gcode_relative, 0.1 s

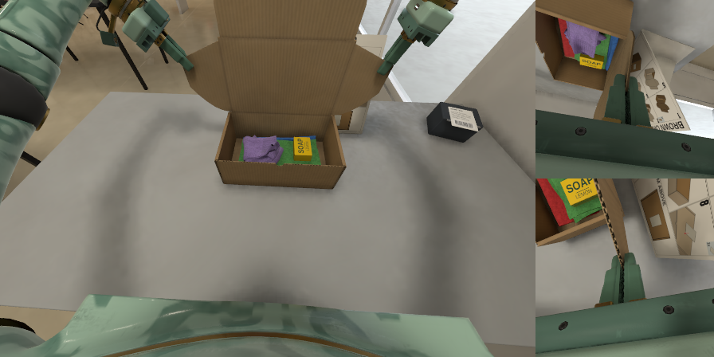R 654 -254 264, 4 26 -97, 99 -14 0, 2. L 658 232 261, 6 -58 -81, 99 11 0, 3. Base. Head 3 56. Camera 174 4 475, 56 3 -83, 5 -100 0

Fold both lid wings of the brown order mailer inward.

T1 G91 G1 X-2.4 Y0.5 Z0.0 A0.0 B-0.2 C-1.9 S4.5
T2 G91 G1 X-2.9 Y-0.8 Z0.0 A0.3 B-0.2 C1.7 S4.6
